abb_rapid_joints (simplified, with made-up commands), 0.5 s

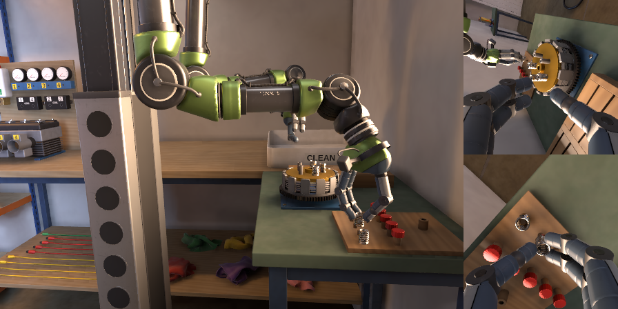R joints -8 -6 96 -30 -65 -126, 466 -212 909, -3 2 -100, -78 63 4, 9, tips 0 -13 145, 12 13 147, -12 12 147. L joints 23 -13 110 20 -108 -97, 362 173 1015, 9 -87 -48, -20 46 -87, 21, tips 0 20 145, 12 -18 146, -12 -18 146. Torso joints 810. Base. Camera 296 -873 1167, -13 97 -20, 99 12 -3
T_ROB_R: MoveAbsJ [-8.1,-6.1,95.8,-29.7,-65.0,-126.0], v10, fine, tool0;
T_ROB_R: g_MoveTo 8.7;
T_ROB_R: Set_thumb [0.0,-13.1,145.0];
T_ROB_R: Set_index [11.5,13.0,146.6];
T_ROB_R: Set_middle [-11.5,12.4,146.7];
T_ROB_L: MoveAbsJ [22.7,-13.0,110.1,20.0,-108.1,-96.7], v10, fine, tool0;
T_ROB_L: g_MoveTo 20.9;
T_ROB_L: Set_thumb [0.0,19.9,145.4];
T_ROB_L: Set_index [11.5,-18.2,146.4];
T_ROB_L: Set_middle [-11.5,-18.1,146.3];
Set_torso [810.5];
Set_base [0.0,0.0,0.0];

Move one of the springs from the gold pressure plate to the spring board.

T_ROB_R: MoveAbsJ [-8.2,-5.8,93.3,-30.4,-63.2,-124.7], v30, fine, tool0;
T_ROB_R: g_MoveTo 0.0;
T_ROB_R: Set_thumb [0.0,-4.0,141.6];
T_ROB_R: Set_index [11.5,6.3,143.6];
T_ROB_R: Set_middle [-11.5,4.6,143.9];
T_ROB_L: g_MoveTo 20.8;
T_ROB_L: Set_thumb [0.0,19.6,145.4];
T_ROB_L: Set_index [11.5,-18.3,146.3];
T_ROB_L: Set_middle [-11.5,-17.5,146.3];
